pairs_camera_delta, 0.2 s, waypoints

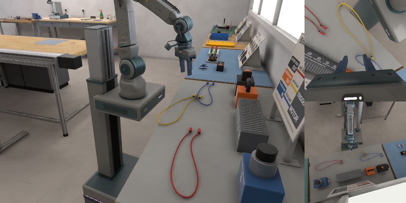R 169 -150 1106, 13 86 49, -47 -38 80, 47. Base. Camera 566, 0 -90 -43

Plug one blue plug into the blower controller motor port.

position x=+47 y=-6 z=+39 rotation rx=+0.6 ry=-4.2 rz=-3.9 grip=-4 | base forward=+0 left=+0 turn_left=+0.0
